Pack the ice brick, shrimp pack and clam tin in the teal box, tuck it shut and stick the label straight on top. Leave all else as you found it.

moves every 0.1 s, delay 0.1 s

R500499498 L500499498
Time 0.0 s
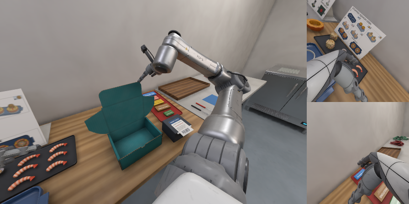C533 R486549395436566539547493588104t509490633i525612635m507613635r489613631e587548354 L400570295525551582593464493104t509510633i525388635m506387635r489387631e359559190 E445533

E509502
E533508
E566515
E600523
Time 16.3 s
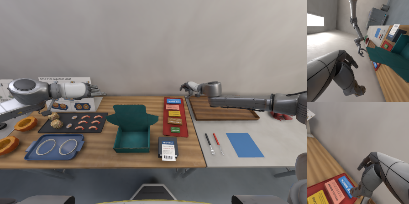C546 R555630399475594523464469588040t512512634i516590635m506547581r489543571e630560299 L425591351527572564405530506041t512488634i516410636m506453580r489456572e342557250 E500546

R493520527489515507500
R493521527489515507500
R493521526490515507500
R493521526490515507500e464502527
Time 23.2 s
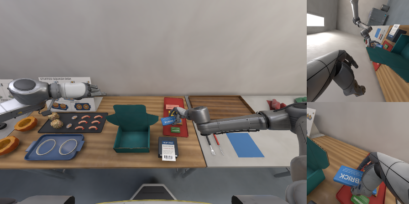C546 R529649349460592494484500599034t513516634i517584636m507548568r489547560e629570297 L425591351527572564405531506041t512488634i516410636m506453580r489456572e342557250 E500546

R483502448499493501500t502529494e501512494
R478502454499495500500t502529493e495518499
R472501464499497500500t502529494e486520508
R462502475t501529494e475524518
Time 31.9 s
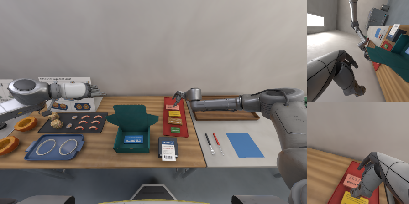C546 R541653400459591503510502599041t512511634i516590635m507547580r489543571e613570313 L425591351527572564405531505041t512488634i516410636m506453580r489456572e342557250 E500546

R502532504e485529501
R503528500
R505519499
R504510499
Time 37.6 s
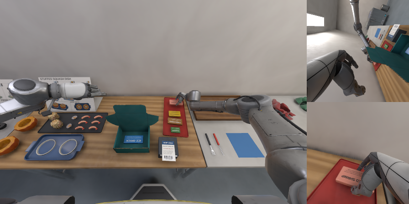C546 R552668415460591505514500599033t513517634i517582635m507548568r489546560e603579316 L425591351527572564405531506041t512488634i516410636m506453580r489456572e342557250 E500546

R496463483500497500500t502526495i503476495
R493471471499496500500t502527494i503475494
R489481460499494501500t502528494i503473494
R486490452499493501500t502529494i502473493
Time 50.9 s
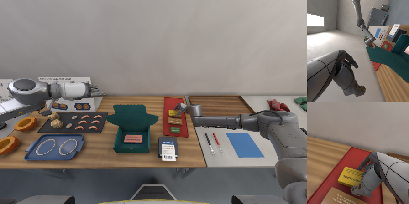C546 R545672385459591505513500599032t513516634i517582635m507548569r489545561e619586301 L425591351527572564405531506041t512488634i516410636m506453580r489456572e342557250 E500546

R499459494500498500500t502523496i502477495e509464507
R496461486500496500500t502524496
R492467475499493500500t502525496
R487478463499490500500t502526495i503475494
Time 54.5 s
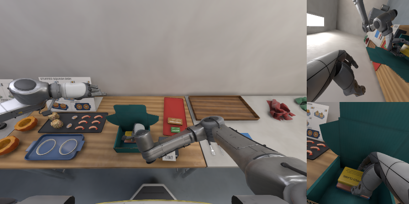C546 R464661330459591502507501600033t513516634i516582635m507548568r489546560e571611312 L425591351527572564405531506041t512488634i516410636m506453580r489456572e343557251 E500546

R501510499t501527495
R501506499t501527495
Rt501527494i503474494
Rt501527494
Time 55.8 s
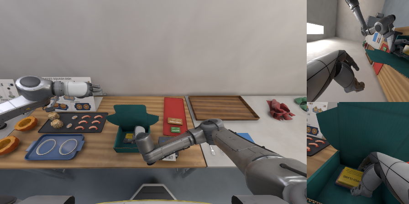C546 R464667330459591502507501600036t513514634i516584635m507548568r489546560e571613310 L428591354536569563407529521023t514477634i517423636m506453580r489456572e344562255 E500546

R503476499501498500500t499496500i500506500m500499504r500499503e502488509 L511500510505517502500t500494499i501510498m500500499r500500498
R505470498502496500500i500505500m500499506r500499506e506483513 L512500510506517502500t500499500i499502500m500500501r500500499
R510471498504491500500t500499500i500502500m500500506r500499506 L512500510506517501500i499500500m500500501
R517477497506485500500t500501500m500500507r500499506 L511500511505517501500t501490498i501508498m500500499r500500499
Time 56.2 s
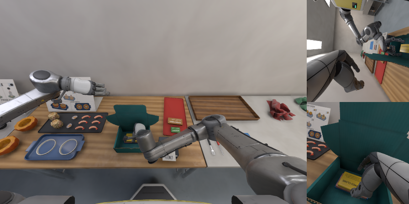C546 R465657329459591502503499600042t512510634i516590635m507547572r489545565e573609313 L433592359550564558415525546018t514474634i517427635m507453580r489456570e348570267 E500546

R523484496509480500500t500502500m500500506r500499505 L511499511505517502500t500498500i500499500m501500500r500500501
R527490495511477500500r500499504e542472504 L512499511506517502500m500500501
R529494495511475500500m500500502r500499502 L512499511506516502500m500500501
R529495495512474500500 L512500511505516502500
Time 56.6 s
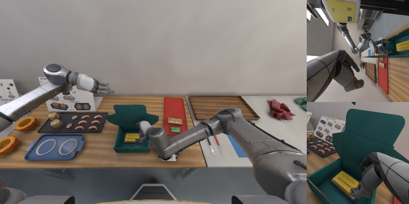C546 R475651328459591503474485595040t512512634i516590635m507547579r489544571e586599315 L437592363563561549429519567016t515472634i517426635m507453580r489456571e355575280 E500546

R529496495512475500500m500500501 L511500510505517502500
R529497496513475501500e542478487 L511500511506517501500
R530497497514476501500e541482483 L512500511506517501500
R531498498516476501500e540490476 L512500511505517502500
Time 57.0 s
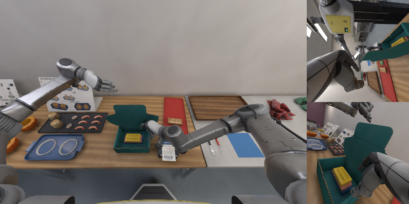C546 R486650327458591506443468575040t512512634i516590635m507547580r489543571e604590311 L442592368573558537447512584017t515473634i517426635m507453580r489456571e363577293 E500546

R531499498516477502500e539499469 L512500511505516502500
R531499497516477502500 L512499511506516502500
R531500497516477502500 L512499510506515502500
R531501497516476501500 L511499509505514502500
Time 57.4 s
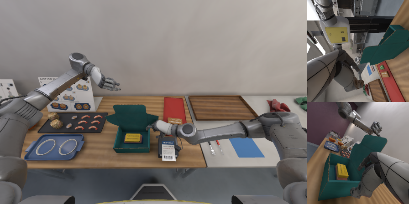C546 R498648326454588513423453543040t512512634i516590635m507547580r489543571e620587299 L446592372579556523469504595017t515473634i517426635m507453580r489456571e374575306 E500546

R533502498516477500500 L508499506503510502500
R533501499516478500500 L505499503502506502500
R532499502516478501500 L502499501501503501500
R530496508516477501500 L500499500501501500500
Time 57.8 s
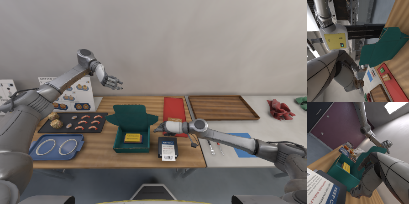C546 R510648326449584518415447504040t512512634i516590635m507547580r489543571e627604274 L449592375581557515482499598017t515473634i517426635m507453580r489456571e381572314 E500546

R529491518516477501500
R528486528516478500500
R527482536516478499500 L500500499
R527479541517478499500
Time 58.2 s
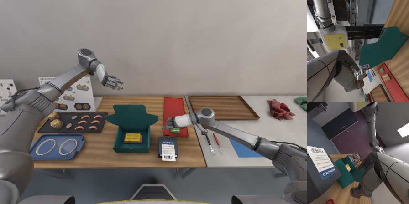C546 R523643334442579520421451465040t512512634i516590635m507547580r489543571e628605273 L449592375581557515483499598017t515473634i517426635m507453580r489456571e382572314 E500546

R527478544517478499500
R528477544517478499500
R528477543517478498500
R527478543517478498500
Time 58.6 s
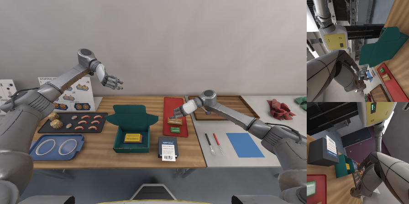C546 R534634352436574520437464431040t512512634i516590635m507547580r489543571e623597288 L449592375581557515483499598017t515473634i517426635m507453580r489456571e382572314 E500546

R527479544517478498500
R527478543517479498500
R525478540517480498500
R522481536515482498500
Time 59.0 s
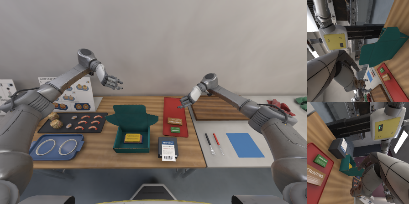C546 R546625370431570517463485408040t512512634i516590635m507547580r489543571e614587305 L449592375581557515483499598017t515473634i517426635m507453580r489456571e382572314 E500546

R516485526511487498500
R510490516507492498500
R505495506504496498500
hold
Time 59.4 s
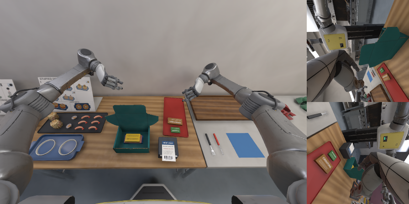C546 R552620380429569515479499402040t512512634i516590635m507547580r489543571e605578315 L449592375581557515483499598017t515473634i517426635m507453580r489456571e382572313 E500546

hold
R500499499
hold
hold
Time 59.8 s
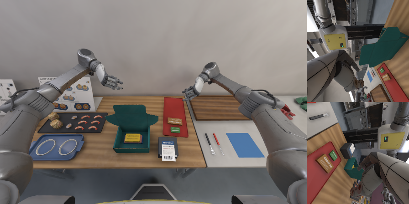C546 R552620381430570515479500402040t512512634i516590635m507547580r489543571e604577316 L449592375581557515483499598017t515473634i517426635m507453580r489456571e382572314 E500546

hold
hold
R500499497
hold
R500499497
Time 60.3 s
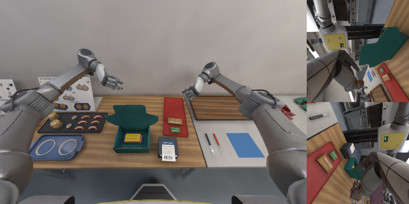C546 R552620380430570515479500402040t512512634i516590635m507547580r489543571e604577316 L449592375581557515483499598017t515473634i517426635m507453580r489456571e382572313 E500546

hold
hold
R499499498
B497502500
B490509500
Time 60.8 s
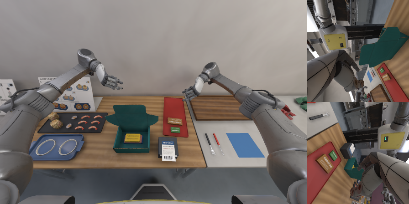C546 R552620380430570515479500402040t512512634i516590635m507547580r489543571e604577316 L449592375581557515483499598017t515473634i517426635m507453580r489456571e382572313 E500546

B479518499
B469527499
B460534500
B455539500
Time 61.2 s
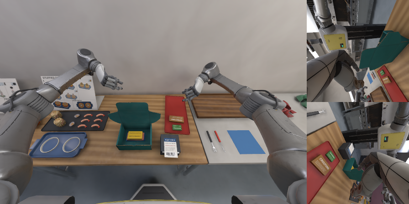C546 R551621379429569515479500402040t512512634i516590635m507547580r489543571e603577313 L448592373581557515483499598017t515473634i517426635m507453580r489456571e379572311 E500546

B453540499
B454539499
B458536500
B466530500
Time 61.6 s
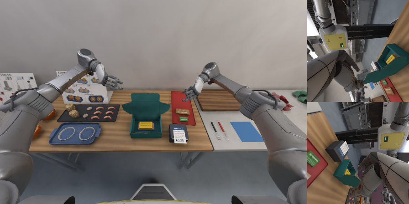C546 R552620381430570515479500402040t512512634i516590635m507547580r489543571e605577317 L449592375581557515483499598017t515473634i517426635m507453580r489456571e383572314 E500546

B475522500
B486512500
hold
hold
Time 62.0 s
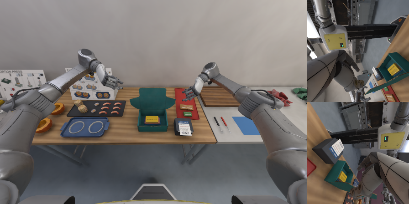C546 R552620381430570515479501402040t512512634i516590635m507547580r489543571e605577318 L450592376581557515483499598017t515473634i517426635m507453580r489456571e384572316 E500546

hold
hold
hold
hold
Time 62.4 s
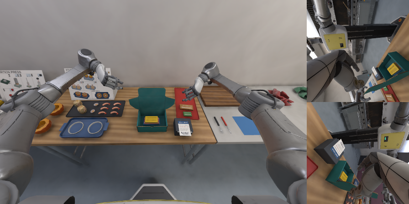C546 R551621380430570515479500402040t512512634i516590635m507547580r489543571e603577315 L449592375581557515483499598017t515473634i517426635m507453580r489456571e381572313 E500546

hold
hold
hold
hold
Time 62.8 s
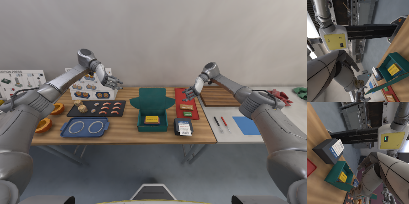C546 R552620380430570515479500402040t512512634i516590635m507547580r489543571e604577316 L449592375581557515483499598017t515473634i517426635m507453580r489456571e382572314 E500546

R498502498i500498500 L506501500
R494505498t500503500i500495500 L513503503
R491510500500500499500t501506500i500492500 L524507509
R489512502t501509500i500490500 L533510514
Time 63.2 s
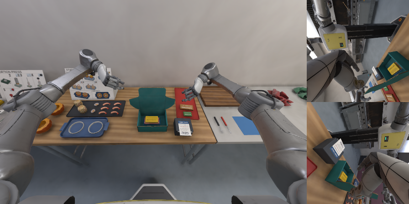C546 R551621381430570515479500402039t512513634i516587636m507547580r489543571e604577316 L452593376581557515483499599017t515473634i517426635m507453580r489456571e384573315 E500546

R487513503t501508500 L538512515499500500500
R487511501t501508500i500494500 L537512514
R487509500t500499500i500498500 L532512509
R488508499t500505499i501489498m500500499r500500499 L526511504
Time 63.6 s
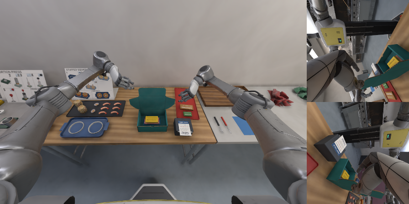C546 R545627382430570515479500402024t514522634i516577636m507547580r489543571e598580318 L466598382581557513483501599017t515473634i517426635m507453580r489456571e396574321 E500546

R487508499t500499500i500498500m499500500r500500501 L522511502
R487509499t501503500m500500501r500500501 L520511501
R488508500t500503500i500498500m500500501r500500501 L518511501
R489507500t501514497i502486496m500500497r500500497 L517509501
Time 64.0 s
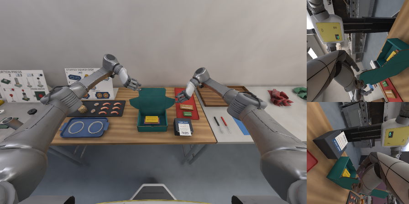C546 R541631383430570515479500402020t514524634i517573635m506547580r489543572e595582320 L476603384581557514483500599017t515473634i517426635m507453580r489456571e404577325 E500546

R492505499t500501500i500501500m500500499r500500499 L512506501
R495503498t500498501m500500501 L508503499
hold
Rr500500501
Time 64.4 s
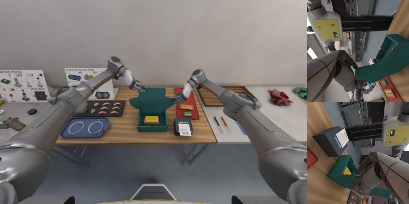C546 R537634383430570515479500402014t515529633i517571635m507547579r489543570e591583320 L482607385581557514483500599017t515473634i517426635m507453580r489456571e408578325 E500546

L499499498
R499499498
hold
hold
L500499498
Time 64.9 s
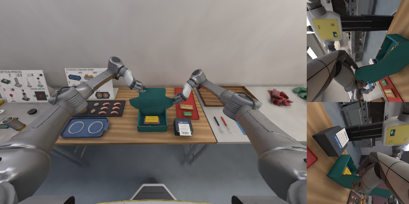C546 R537634383430570515479500402017t515527634i517574635m507547580r489543571e591583320 L482607385581557514483500599017t515473634i517426635m507453580r489456571e408578325 E500546

R499498497
hold
R499499498
hold
hold
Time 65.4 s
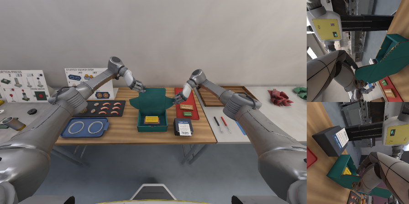C546 R537634383430570515479500402017t515527634i517574635m507547580r489543571e591583320 L482607385581557514483500599017t515473634i517426635m507453580r489456571e408578326 E500546

Lt501496500i500503500
Lt501494500i500504500
Li500505500
Lt501496500i500505500
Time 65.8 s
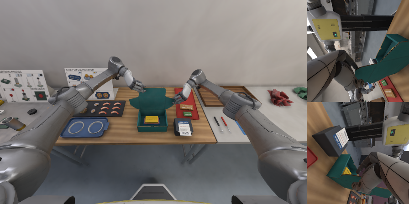C546 R537634383430570515479500402017t515527634i517574635m507547580r489543571e591583320 L482607385581557514483500599013t515469634i517428635m507453580r489456571e408578325 E500546

Lt501496500i500505500
L500499498t501496500i500505500
Lt500496500i500505500
Lt501496500i501505500
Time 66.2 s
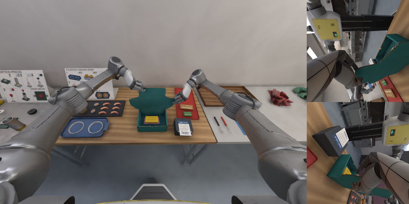C546 R537634383430570515479500402017t515527634i517574635m507547580r489543571e591583320 L482607385581557514483500599004t516464634i517434636m507453580r489456571e408578326 E500546

Lt501496500i501506500
Lt501496500i501506500
Lt501496500i501506500
Lt500496500i500505499
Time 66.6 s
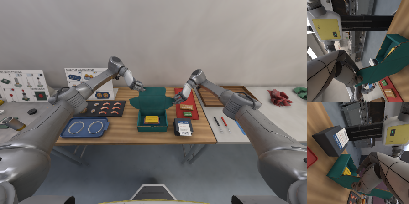C546 R537634383430570515479500402017t515527634i517574635m507547580r489543571e591583320 L482607385581557514483500599000t517459634i518440636m507453580r489456571e408578326 E500546

L500499497t501495498i501507497
Lt502482493i503519492m500500497r500500497
R500499497 L501499497t503471486i506529485
Lt504468484i507532483m500500496r500500497
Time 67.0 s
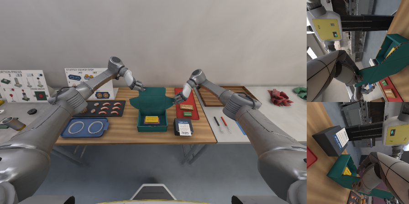C546 R537634383430570515479500402017t515527634i517574635m507547580r489543571e591583320 L482607385581557514483500599000t517458634i518443635m507453579r489456571e408578325 E500546

L500499497t504468484m500500497r500500497
R500498497 Lt504468484m500500497r500500497
Lt504468484m500500497r500500497
R500499497 Lt504468484m500500497r500500497
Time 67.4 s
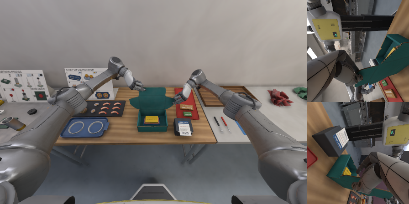C546 R537634383430570515479500402017t515527634i517574635m507547580r489543571e592583320 L482607384581557514483500599000t517457634i518444635m507453575r489456566e408578325 E500546

L500499498501499501500t504468484m500500497r500499497
R500499497 L500499497502499500500t504468484m500500497r500499497
L500500493506500500500t504468484m500500497
L500501489511500500500t504468484m500499497r500499498
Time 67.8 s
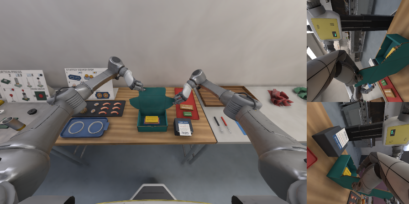C546 R537634383430570515479500402017t515527634i517574635m507547580r489543571e592583320 L482607384581557515482499598000t517457634i518444635m507453571r489455562e407578325 E500546

L500501486515500500500t504468484
R500499497 L500503484518500500500t504468484m500499499r499498499
R500499497 L500505485520500500500t504468484
L500506486520500500500t504468484
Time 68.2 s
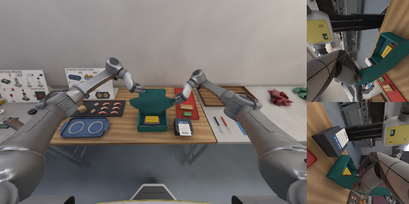C546 R537634383430570515479500402017t515527634i517574635m507547580r489543571e592583320 L483607380581553526483479596000t517457634i518444635m507452568r489454560e397580320 E500546

L500508486520500500500t504468484
L500510487519500500500t503468484
L500512488519500501500t503468484
L500513489519500501500t504467484
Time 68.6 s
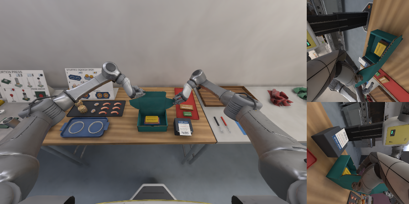C546 R537634383430570515479500402017t515527634i517574635m507547580r489543571e592584321 L483608376581543540482452586000t517458634i518445635m507452568r488453560e386583313 E500546

L500515490520500500500t504467484i506529484
L500515491520500500500t504467484
L500515492519500501500t504467483
L500515492519500501500t504466483
